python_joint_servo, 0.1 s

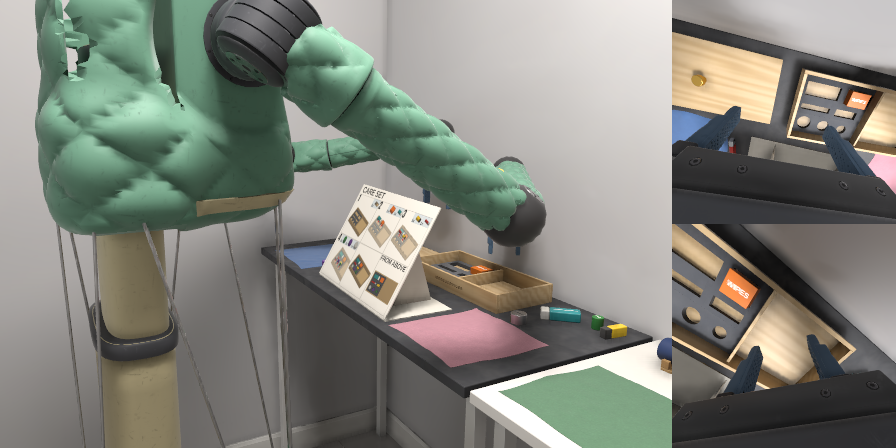R joints 53 11 -64 74 50 -94 2, 847 73 117, 0 1 -100, 77 -63 0, 60. L joints 44 42 -43 90 57 -101 31, 832 364 203, 0 0 -100, 0 -100 0, 110. Torso joints 926. Base. Camera -241 -1148 537, 42 88 -21, 90 -43 -1
right.servo_j([0.928, 0.191, -1.110, 1.295, 0.874, -1.640, 0.036])
right.gripper.move(0.060)
left.servo_j([0.771, 0.739, -0.744, 1.579, 0.995, -1.756, 0.539])
left.gripper.move(0.110)
torso.move(0.926)
base.move(0.000, 0.000, 0.000)

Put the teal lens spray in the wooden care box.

right.servo_j([0.882, 0.243, -1.041, 1.359, 0.839, -1.678, 0.301])
